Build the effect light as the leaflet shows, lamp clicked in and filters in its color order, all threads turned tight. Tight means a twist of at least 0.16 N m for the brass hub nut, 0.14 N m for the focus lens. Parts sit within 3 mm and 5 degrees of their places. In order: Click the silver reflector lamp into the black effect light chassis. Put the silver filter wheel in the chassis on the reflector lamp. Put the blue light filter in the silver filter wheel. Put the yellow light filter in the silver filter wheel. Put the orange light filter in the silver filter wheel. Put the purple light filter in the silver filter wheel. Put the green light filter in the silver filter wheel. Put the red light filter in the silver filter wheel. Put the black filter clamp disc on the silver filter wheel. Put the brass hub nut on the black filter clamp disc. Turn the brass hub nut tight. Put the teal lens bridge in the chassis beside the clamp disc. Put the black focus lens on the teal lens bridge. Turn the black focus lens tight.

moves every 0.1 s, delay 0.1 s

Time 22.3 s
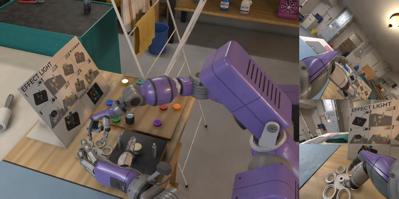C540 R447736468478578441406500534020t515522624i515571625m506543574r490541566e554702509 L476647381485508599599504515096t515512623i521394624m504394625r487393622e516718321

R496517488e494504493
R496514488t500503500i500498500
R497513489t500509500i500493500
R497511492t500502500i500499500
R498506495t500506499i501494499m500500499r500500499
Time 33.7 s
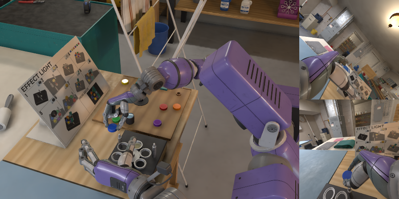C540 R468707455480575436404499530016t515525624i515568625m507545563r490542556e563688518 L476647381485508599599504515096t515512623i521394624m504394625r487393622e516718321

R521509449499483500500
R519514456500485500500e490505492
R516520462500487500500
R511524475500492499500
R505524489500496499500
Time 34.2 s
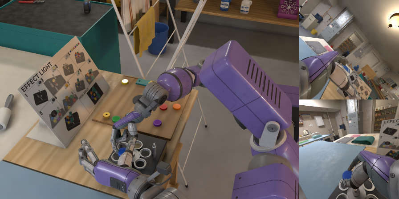C540 R478713431498574433400499502016t515525624i515568625m507545563r490542556e558691514 L476647381485508599599504515096t515512623i521394624m504394625r487393622e516718321

R502516497
R500506499
hold
hold
R499502501499500501500
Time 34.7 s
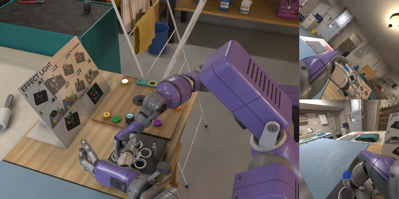C540 R480720428501574433400500499016t515525624i515568625m507545563r490542556e557695513 L476647381485508599599504515096t515512623i521394624m504394625r487393622e516718321

R498504501498500501500
R498506501
R499505500
R500504500
hold
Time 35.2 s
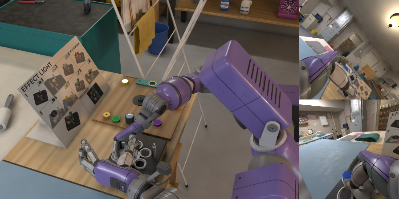C540 R479721428500573432400499499016t515525624i515568625m507545563r490542556e557697513 L476647381485508599599504515096t515512623i521394624m504394625r487393622e516718321

hold
hold
R500501500t500510498i501490498
Rt499500500i500499500
Rt500499500i500501500
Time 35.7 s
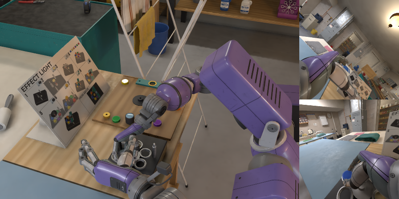C540 R479722428500573432400499499017t515524624i515568625m507545563r490542556e557697513 L476647381485508599599504515096t515512623i521394624m504394625r487393622e516718321

R500499500t500499500i500501500
R500498500t500498500i500502500
R500495500t500498500i500502500
R500485502500501500500t500497500i500502500
R501475507500502500500i500502500m500499503r500499503
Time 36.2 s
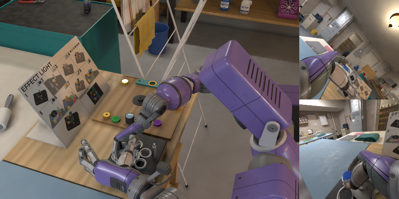C540 R479721428500573432400499499022t515521624i515571625m507545563r490542556e557697513 L476647381485508599599504515096t515512623i521394624m504394625r487393622e516718321

R504473524501507500500t500495500i500505500m500500506r500499505e514483513
R508479540501513499500i500505500m500500506r500499505e525484520
R511484552501517499500t500497500m500500506r500499506e533487523
R512488555501517498500m500499505r500499505e536491522
R511491556501518498500e536493519
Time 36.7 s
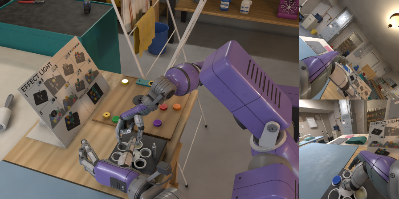C540 R482710445488574434402500518029t515516624i515577625m507544571r490541563e566690520 L476647381485508599599504515096t515512623i521394624m504394625r487393622e516718321

R509493555501517499500m500500502e535494516
R507497556502517499500r500500501
R505501556502517498500m500500501
R503503557502517498500
R501506556501517498500
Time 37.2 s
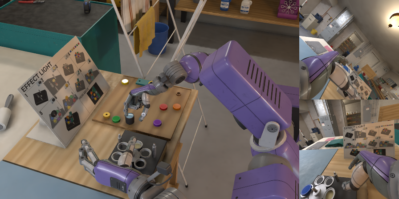C540 R485708474470576442412502548029t515516624i515577625m507543574r490540566e584688528 L476647381485508599599504515096t515512623i521394624m504394625r487393622e516718321

R499508556501517499500
R498511556501517499500e518500504
R497513555502516499500
R495514555502516499500
R495516553501515499500
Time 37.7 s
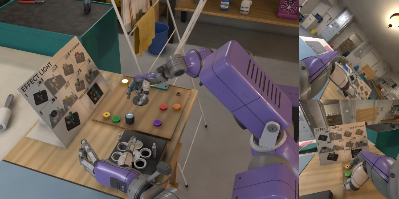C540 R484713503457578455430502571029t515516624i515577625m507543574r490540566e594688530 L476647381485508599599504515096t515512623i521394624m504394625r487393622e516718321

R494516553501515499500
R494515554502516499500
R494515553502516499500e495502499
R495515553502515499500e494501499
R494516553501516499500e490503498
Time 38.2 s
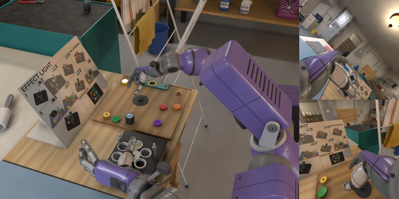C540 R481721532448580469451502587029t515516624i515577625m507543574r490540566e594691530 L476647381485508599599504515096t515512623i521394624m504394625r487393622e516718321

R494516553501516499500e487505497
R494516554502516499500e485505496
R494516554502516499500e481504495
R494515552502515499500e476504494
R494513549501514499500
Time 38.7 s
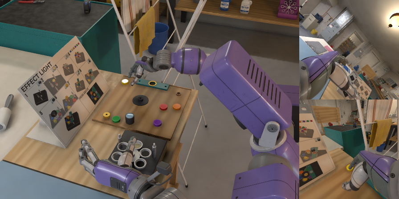C540 R478729560444581485477501597029t515516624i515577625m507543574r490540566e587693529 L476647381485508599599504515096t515512623i521394624m504394625r487393622e516718321

R495511540501512499500
R496507524501508500500
R498502509
hold
hold
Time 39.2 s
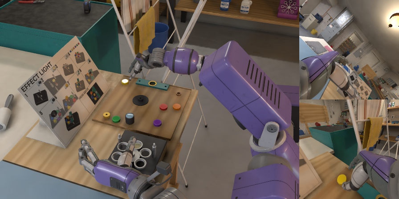C540 R477733574443582494490500600029t515516624i515577625m507543574r490540566e578694526 L476647381485508599599504515096t515512623i521394624m504394625r487393622e516718321

R494508499
R489515498501501500500
R487518498
R489516499t500503500i500497500
R491513499t500509500i500492500
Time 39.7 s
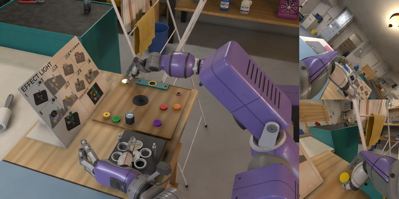C540 R473739574443582495491500600029t515516624i515577625m507543574r490540566e574696524 L476647381485508599599503515096t515512623i521394624m504394625r487393622e516718321

R492511498t500506500i500494500
R495507499t501506499i501495499m500500499r500500499
Rt500501500i500498500m499500500r500501500
Ri500496500r500500501
Rt500505499i500495499r500500499
Rt501513497i501488497m500500497r500500497
